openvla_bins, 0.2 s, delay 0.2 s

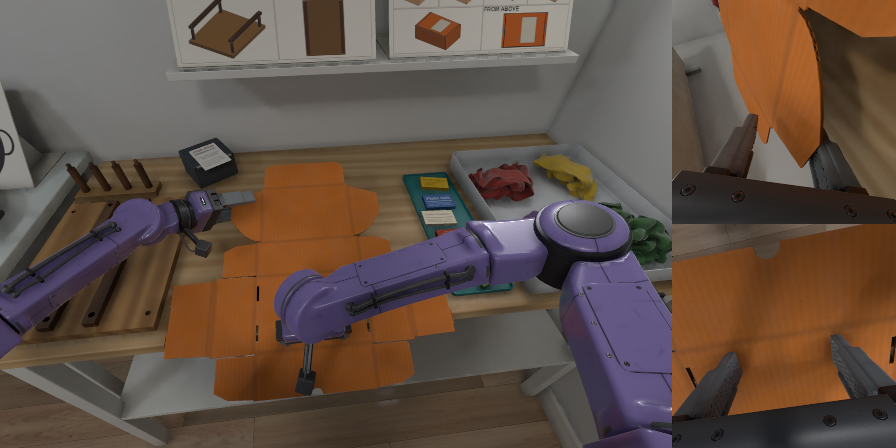R -40 207 596, -3 49 87, -99 8 -8, 94. L -213 -44 730, 69 -21 70, -55 47 69, 54. Base. Head -7 46. Camera 1402, 0 -70 -72

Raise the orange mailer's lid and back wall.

128 128 128 128 128 128 255 128 128 128 128 128 128 21 128 128 128 128 128
